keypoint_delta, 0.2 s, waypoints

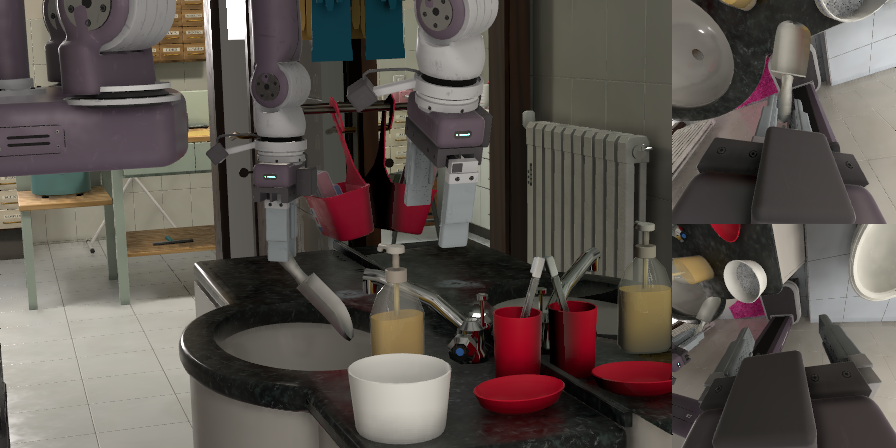R 99 194 1169, -8 96 27, 27 28 -92, 94. L -82 292 1496, -3 100 2, -25 1 -97, 21. Camera 1377, -1 17 99, 100 3 0

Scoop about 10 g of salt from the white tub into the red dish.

R500500500500500499500500500 L529490468493499526486500484
